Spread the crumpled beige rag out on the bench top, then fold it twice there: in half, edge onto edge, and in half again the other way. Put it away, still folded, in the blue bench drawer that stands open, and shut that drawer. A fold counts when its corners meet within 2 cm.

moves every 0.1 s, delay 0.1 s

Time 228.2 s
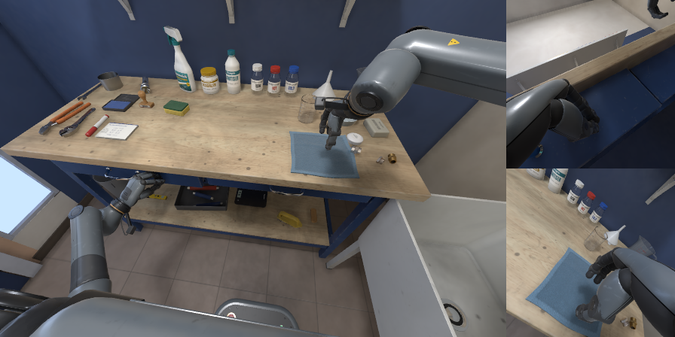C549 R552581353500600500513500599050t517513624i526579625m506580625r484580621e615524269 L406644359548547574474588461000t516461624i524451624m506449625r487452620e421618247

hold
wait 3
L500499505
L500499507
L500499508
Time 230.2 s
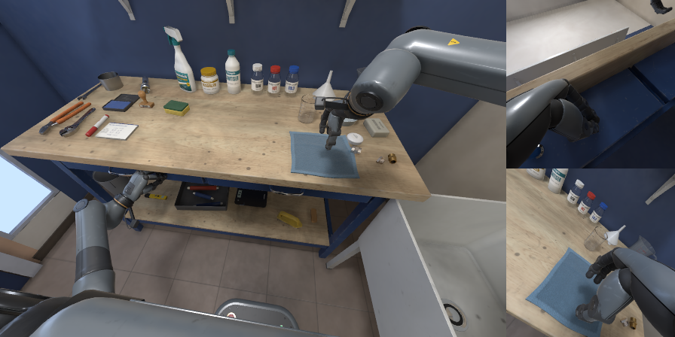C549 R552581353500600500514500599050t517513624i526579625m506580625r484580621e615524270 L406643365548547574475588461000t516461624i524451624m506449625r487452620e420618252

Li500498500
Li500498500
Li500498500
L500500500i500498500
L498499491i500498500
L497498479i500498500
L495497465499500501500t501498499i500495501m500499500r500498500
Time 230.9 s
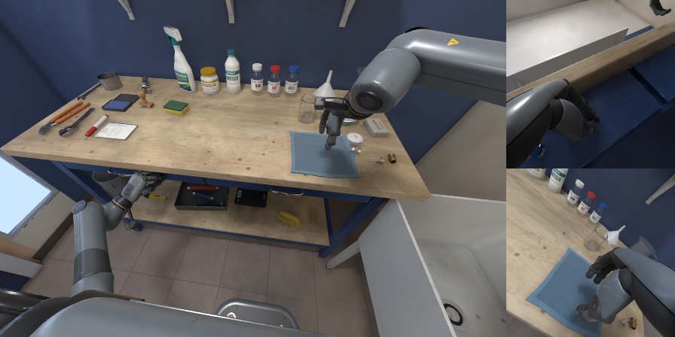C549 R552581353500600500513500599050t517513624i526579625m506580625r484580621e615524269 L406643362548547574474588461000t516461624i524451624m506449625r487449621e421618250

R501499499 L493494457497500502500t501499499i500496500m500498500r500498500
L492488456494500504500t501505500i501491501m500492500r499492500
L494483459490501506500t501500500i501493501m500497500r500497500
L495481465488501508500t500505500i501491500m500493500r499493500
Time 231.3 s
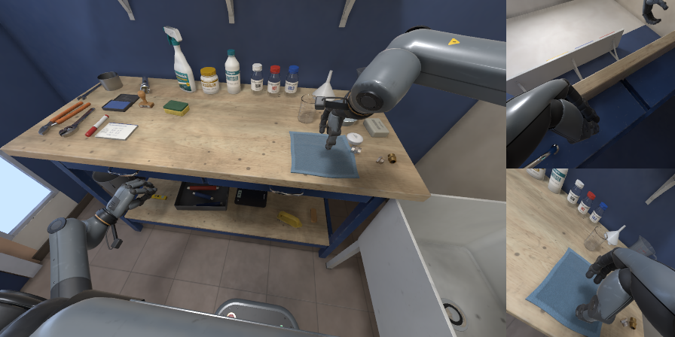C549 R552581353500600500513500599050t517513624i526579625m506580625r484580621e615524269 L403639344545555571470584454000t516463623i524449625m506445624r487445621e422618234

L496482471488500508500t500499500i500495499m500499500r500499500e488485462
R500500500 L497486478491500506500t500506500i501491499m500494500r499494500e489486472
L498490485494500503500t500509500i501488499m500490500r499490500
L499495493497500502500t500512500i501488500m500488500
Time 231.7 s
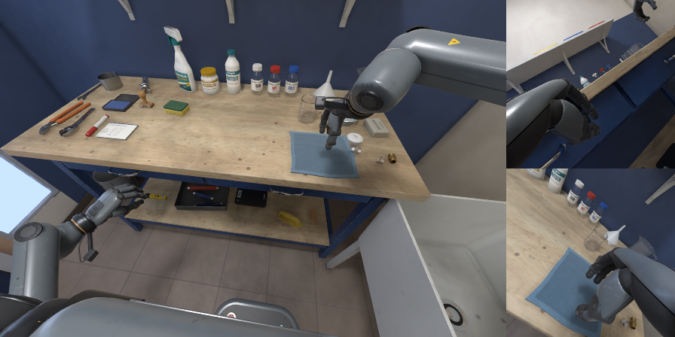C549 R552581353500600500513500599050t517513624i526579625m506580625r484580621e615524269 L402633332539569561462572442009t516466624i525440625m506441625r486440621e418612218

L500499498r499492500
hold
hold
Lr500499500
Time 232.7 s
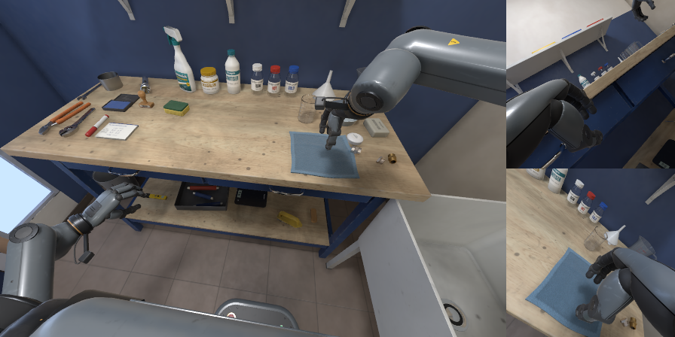C549 R552581353500600500513500599050t517513624i526579625m506580625r484580621e615524269 L402632331538571559461571441030t516477624i526430625m506430625r485430621e417611215

done
